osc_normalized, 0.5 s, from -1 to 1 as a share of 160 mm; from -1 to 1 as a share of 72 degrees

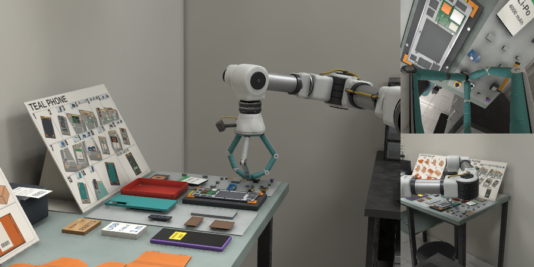R 520 -243 13, 0 0 -100, 3 -100 0, 8, tips 0 -10 166, 10 5 168, -10 6 167. Base. Camera 153 1343 476, 30 -93 -19, -95 -30 0

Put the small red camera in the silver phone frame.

[0.329, 0.557, -0.009, 0.001, -0.003, -0.027, 1.00, 0.000, 0.000, 0.000, 0.000, 0.000, 0.000, 0.000, 0.000, 0.000, 0.000, 0.000, 0.000]
